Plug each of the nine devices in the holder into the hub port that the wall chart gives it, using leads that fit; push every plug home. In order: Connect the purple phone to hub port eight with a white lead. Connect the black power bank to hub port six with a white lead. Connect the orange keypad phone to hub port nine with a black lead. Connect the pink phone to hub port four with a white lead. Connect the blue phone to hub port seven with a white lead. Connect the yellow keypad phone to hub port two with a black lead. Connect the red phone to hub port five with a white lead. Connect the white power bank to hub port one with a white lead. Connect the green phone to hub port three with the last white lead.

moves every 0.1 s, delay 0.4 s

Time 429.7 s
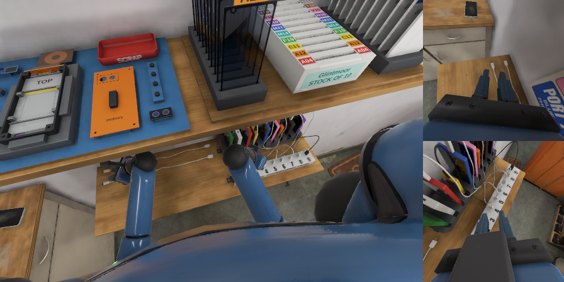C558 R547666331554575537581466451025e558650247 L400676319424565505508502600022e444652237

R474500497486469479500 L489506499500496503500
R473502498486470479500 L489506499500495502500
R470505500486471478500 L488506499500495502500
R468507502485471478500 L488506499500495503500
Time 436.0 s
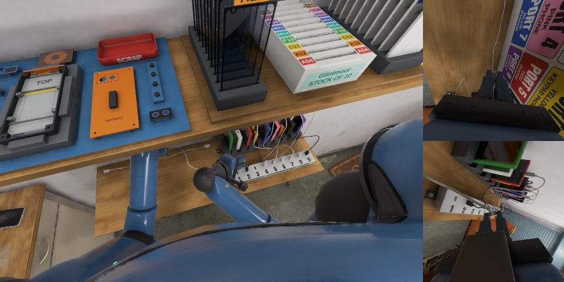C558 R535668331564556553520421558015e560651252 L460661345505595531472472592011e448647261

R524495497507507504500 L558493520491502492500
R524495498509505504500 L558493519492502493500
R522495498510504504500 L556492519496502491500
R521495498509504504500 L552493520500501490500
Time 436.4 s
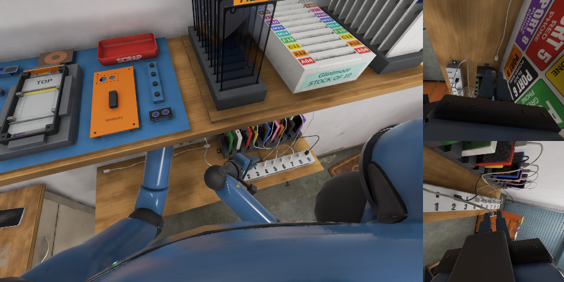C558 R546665329569554548533418546015e563650247 L486657353525595520471488595011e456640276

R517496498507504503500 L544496518502499491500
R513497498506503502500 L536500514502499492500
R510498499505502501500 L527507511502499494500
R507498500503501501500 L520515509502499496500
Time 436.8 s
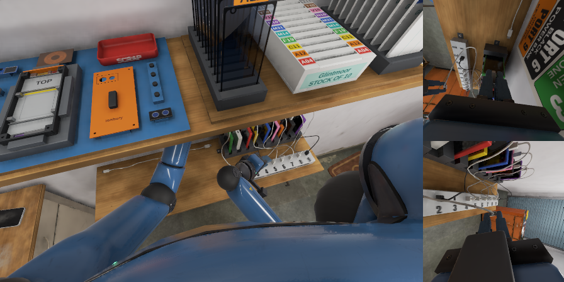C558 R556663328569553550542415532015e567647238 L511654361537592510474500596011e465630287

R504498500502501501500 L513521506501500497500
R502499500 L506525503
L501522501
L500515500
